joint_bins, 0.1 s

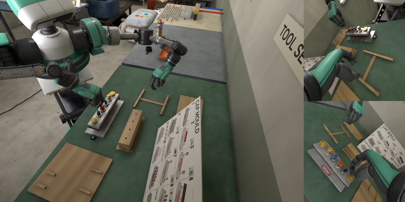R joints 122 39 -104 124 85 -48 33, 401 32 155, 3 1 -100, 53 85 2, 7, tips 16 34 124, 24 57 125, 7 56 126, -10 43 56, -22 42 51. L joints 59 77 -40 92 119 -94 -74, 435 367 134, -1 -1 -100, 0 100 0, 31, tips 15 -24 125, 24 -70 126, 7 -70 126, -10 -40 66, -21 -39 60. Torso joints 232. Base. Camera 968 -104 702, -56 46 -70, 60 80 4

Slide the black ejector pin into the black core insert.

125 127 125 129 121 131 132 0 128 128 128 128 128 128 128 128 128 128 128 128 128 128 128 128 128 128 128 128 128 128 83 128 128 128 128 128 128 128 128 128 128 128 128 128 128 128 128 128 128 128
